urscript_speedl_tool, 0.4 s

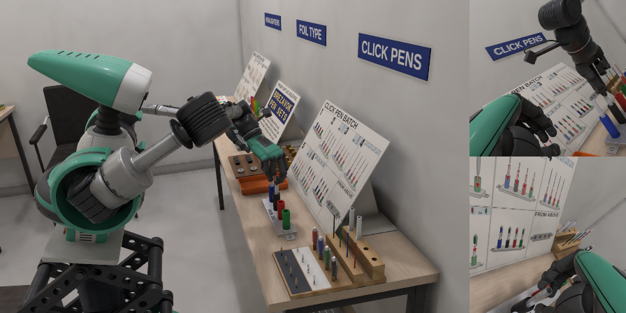R 75 530 1042, 4 100 -4, 69 -6 -72, 15, tips 14 31 125, 25 62 126, 6 60 125, -10 41 61, -22 40 56. L 8 507 1245, 51 74 -44, -63 67 39, 8, tips 15 -35 125, 21 -58 125, 4 -59 126, -12 -59 122, -28 -61 110. Base. Camera 1446, -3 40 92, 100 8 0

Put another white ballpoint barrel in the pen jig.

speedl(in_tool([-0.013, 0.134, -0.080, 0.00, 0.00, 0.00]), a=5) # right
rq_move(132) # right
set_thumb([0.000, -0.022, 0.000]) # right
set_index([-0.003, 0.021, -0.002]) # right
set_middle([0.000, 0.025, 0.002]) # right
set_ring([0.000, -0.001, 0.006]) # right
set_little([-0.001, 0.000, 0.004]) # right
speedl(in_tool([0.000, 0.000, 0.000, 0.00, 0.00, 0.00]), a=5) # left
rq_move(233) # left
set_thumb([0.000, 0.000, 0.000]) # left
set_index([0.000, 0.000, 0.000]) # left
set_middle([0.000, 0.000, 0.000]) # left
set_ring([0.000, 0.000, 0.000]) # left
set_little([0.000, 0.000, 0.000]) # left
set_base([0.000, 0.000, 0.000])
